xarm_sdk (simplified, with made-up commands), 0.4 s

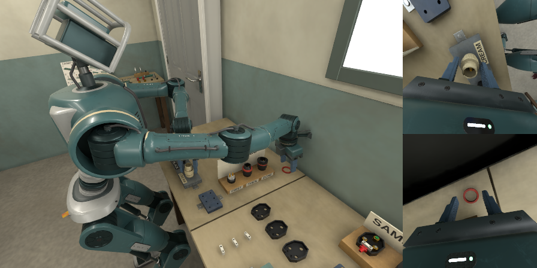R 662 -257 34, 17 -3 -98, -18 -98 0, 56. L 277 -96 54, 0 -1 -100, -78 62 -1, 49. Base. Camera 103 -684 598, 33 79 -53, 90 -43 -8
right.set_servo_cartesian([661.8, -257.4, 33.8, -180.0, -10.0, -10.2])
right.set_gripper_position(430)
left.set_servo_cartesian([276.7, -96.4, 53.8, -179.6, -0.4, -128.3])
left.set_gripper_position(375)
base.move(0.0, 0.0, 0.0)

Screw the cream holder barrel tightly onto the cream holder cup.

right.set_servo_cartesian([661.6, -257.1, 34.0, -180.0, -10.0, -10.2])
left.set_servo_cartesian([276.0, -96.4, 53.7, -179.6, -0.4, -127.1])
left.set_gripper_position(267)
base.move(-0.2, 0.0, 0.0)
